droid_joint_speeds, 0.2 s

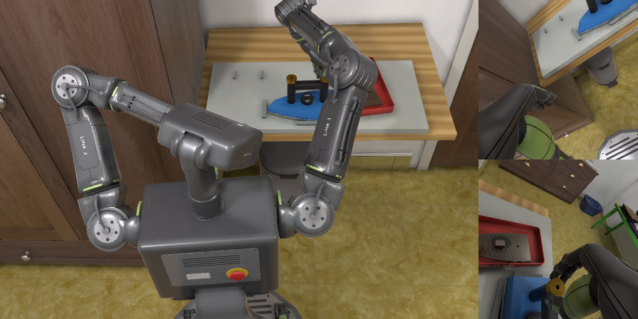R joints 134 23 -139 67 115 -115 141, 500 -326 154, 0 -1 -100, -52 -85 0, 20, tips 15 28 124, 23 62 125, 5 64 125, -10 43 56, -22 42 51. L joints 131 13 -77 130 108 -95 120, 231 -7 131, -12 0 -99, -99 0 12, 96, tips 15 12 123, 21 -106 124, 4 -106 125, -13 -107 122, -28 -104 102. Torso joints 248. Base. Camera -554 -100 1074, 64 3 -77, -4 -100 -7

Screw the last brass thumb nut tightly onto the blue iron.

[0.00, 0.00, 0.00, 0.00, 0.00, 0.00, 0.00, 0.95, -0.008, -0.081, 0.045, 0.009, 0.036, 0.016, 0.001, 0.042, 0.023, 0.000, 0.000, 0.000, 0.000, 0.000, 0.000, 0.00, 0.00, 0.00, 0.00, 0.00, 0.00, 0.00, 0.00, 0.000, 0.000, 0.000, 0.000, 0.000, 0.000, 0.000, 0.000, 0.000, 0.000, 0.000, 0.000, 0.000, 0.000, 0.000, 0.000, 0.000, 0.000, 0.00]
